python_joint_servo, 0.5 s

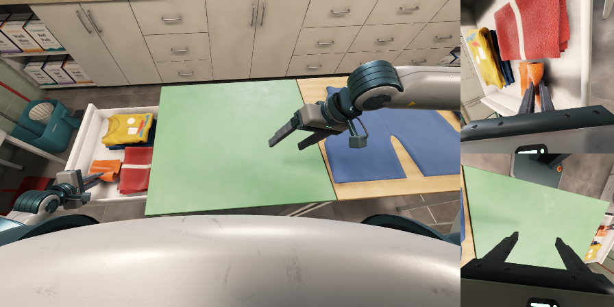R joints 84 61 -94 144 -101 67 80, 394 -179 981, 6 34 -94, -8 94 33, 100. L joints -44 45 20 116 -141 43 -77, 369 556 744, 60 5 -80, -80 -5 -60, 12. Torso joints 761. Base. Head 0 63. Camera 115 0 1466, 45 0 -89, 0 -100 0
right.servo_j([1.463, 1.058, -1.644, 2.512, -1.767, 1.167, 1.396])
right.gripper.move(0.100)
left.servo_j([-0.760, 0.777, 0.355, 2.024, -2.468, 0.745, -1.346])
left.gripper.move(0.012)
torso.move(0.761)
base.move(0.000, 0.000, 0.000)
head.move(-0.001, 1.101)

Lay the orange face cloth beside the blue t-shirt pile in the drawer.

left.servo_j([-0.758, 0.780, 0.345, 2.012, -2.457, 0.740, -1.351])
left.gripper.move(0.008)
